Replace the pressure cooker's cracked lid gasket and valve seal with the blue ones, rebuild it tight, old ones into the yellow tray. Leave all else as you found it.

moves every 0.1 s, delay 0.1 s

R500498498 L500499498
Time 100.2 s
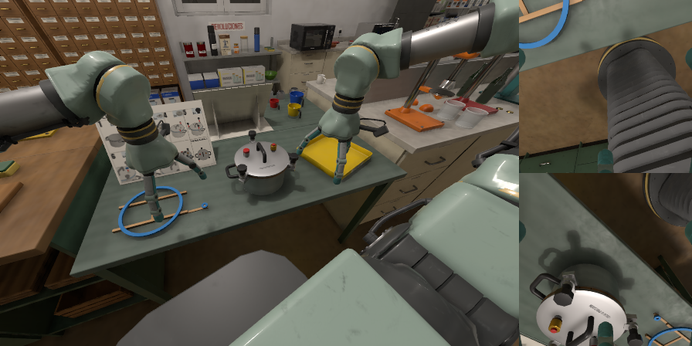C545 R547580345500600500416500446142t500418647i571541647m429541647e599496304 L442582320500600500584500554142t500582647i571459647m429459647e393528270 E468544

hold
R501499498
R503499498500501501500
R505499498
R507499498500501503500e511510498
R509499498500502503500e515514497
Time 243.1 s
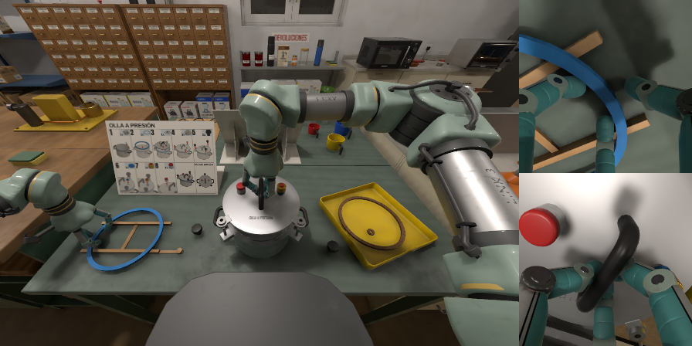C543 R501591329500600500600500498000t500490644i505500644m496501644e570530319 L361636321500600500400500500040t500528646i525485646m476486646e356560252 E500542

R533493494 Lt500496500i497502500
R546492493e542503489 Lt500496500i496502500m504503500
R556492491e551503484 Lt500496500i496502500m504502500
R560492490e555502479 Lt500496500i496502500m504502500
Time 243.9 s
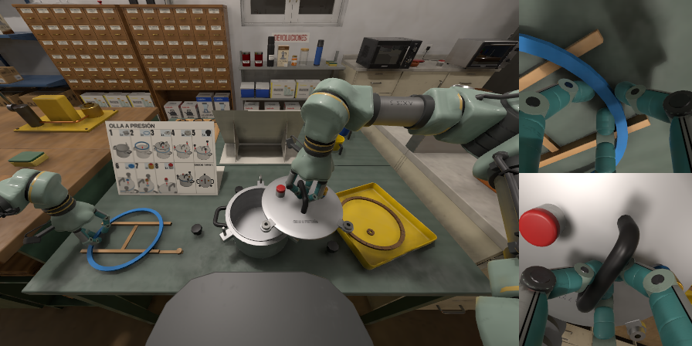C543 R534589324500600500600500498000t500491644i505500644m496501644e602531306 L361636321500600500400500500019t500518646i516490646m485491647e356560252 E500542

R561494490e548501462 Lt500501500i496503500m505503500
R561495491e546502459 Lt500501500i496503500m505503500
R561496491e544504457 Li495503500m505503499
R561497490e540505456 Lt500498499i499501499m502502498
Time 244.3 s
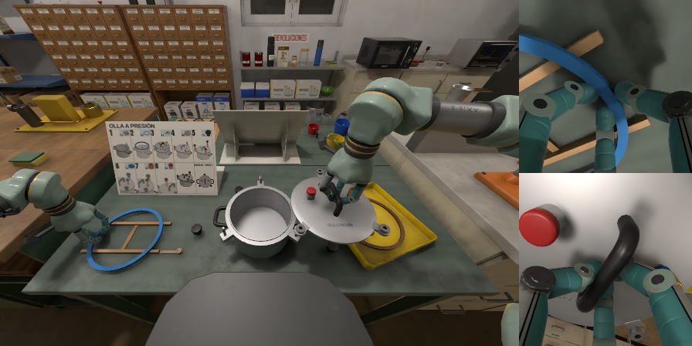C543 R554588322500600500600500499000t500491644i505500644m496501644e618532292 L361636321500600500400500500014t500519647i512493647m489493648e355560253 E500542

R559499490e537507456 Lt500490496i490506494m511507493
R556501491e531509459 Lt500482492i481511487m520512486
R544504493e523510468 Lt500478488i476514482m524515481
R530506495e514508479 Li480513484
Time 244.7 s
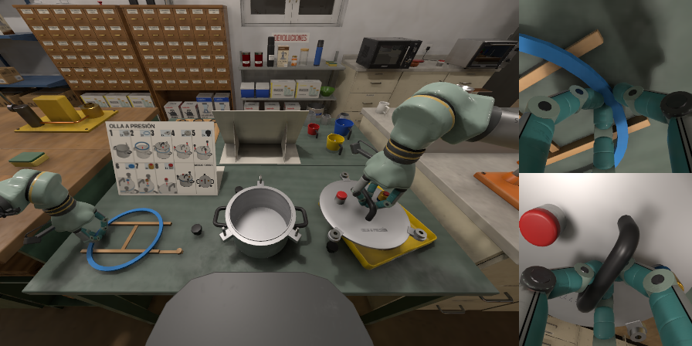C543 R571589319500600500600500499000t500491644i505500644m496501644e628535281 L361636321500600500400500500006t500516646i506494644m495494644e355560253 E500542

R515504497e506504491 L500497499i481514484
Re501500498 L500495499t500480489
L500492499
L500487499
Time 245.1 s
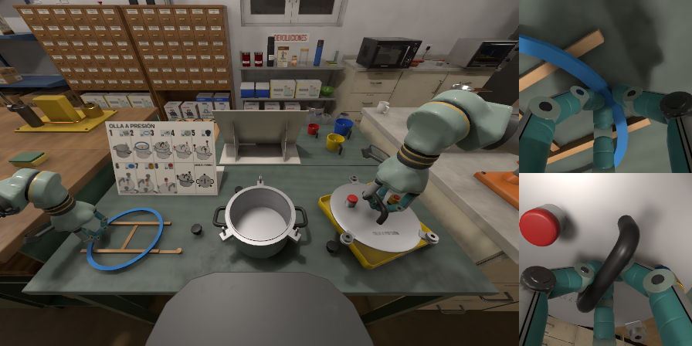C543 R576592319500600500600500499000t500491644i505500644m496501644e632537275 L361636321500600500400500500005t500515646i506494644m495494644e355560253 E500542

L500478499
L500470499
L501469499
L501474499
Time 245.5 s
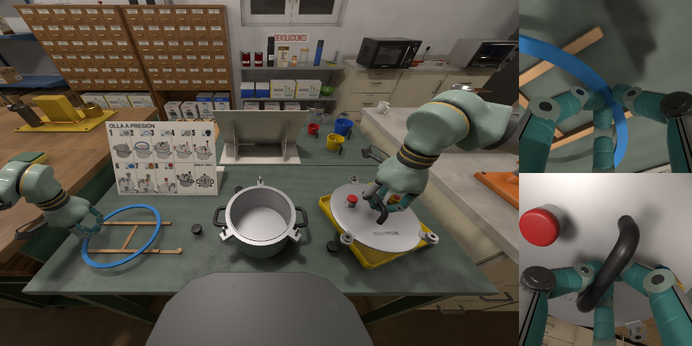C543 R576592319500600500600500499000t500491644i505500644m496501644e632537275 L361629322500600500400500500005t500515646i506494644m495494644e355559252 E500542

L500484499
hold
hold
L500498499
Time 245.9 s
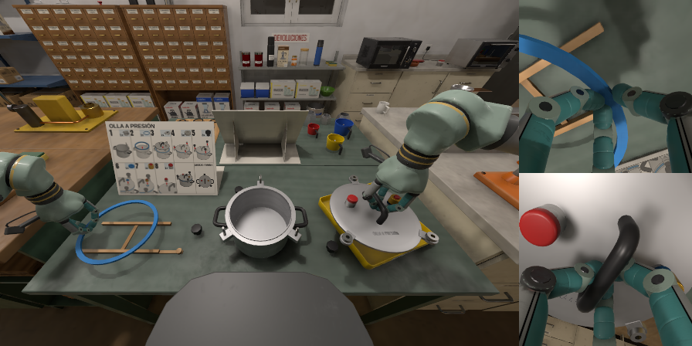C543 R576592319500600500600500499000t500491644i505500644m496501644e632537275 L361624322500600500400500500005t500515646i506494644m495494644e355557251 E500542

hold
L501497499
L501491499
L503483499
L509470499
